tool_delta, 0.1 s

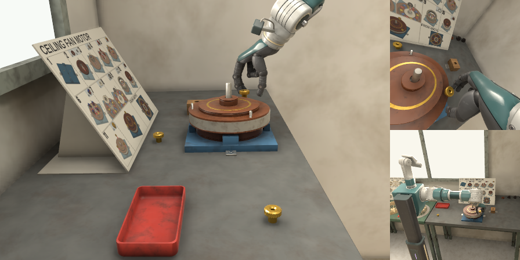R 140 235 945, 0 100 -1, -68 1 73, 43, tips 15 18 124, 23 75 125, 6 76 125, -10 41 66, -22 39 59. Base. Camera 332, -1 34 94, 100 4 0

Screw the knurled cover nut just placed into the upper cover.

R515504500500500500501t500501500i500501500m500500500r500500500l500500500 B500500500
